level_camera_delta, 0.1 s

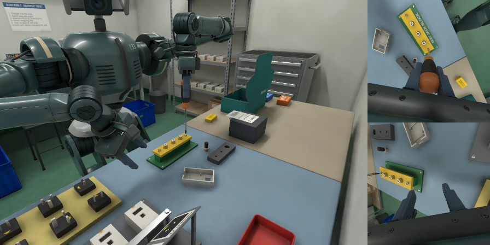R -133 324 465, 35 87 35, -26 45 -85, 56. L 4 203 656, -1 100 0, -8 0 100, 29. Base. Camera 413, 0 43 90, 100 1 0

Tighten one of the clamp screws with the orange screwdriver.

R500500500 L500499500500449500471 B500500500
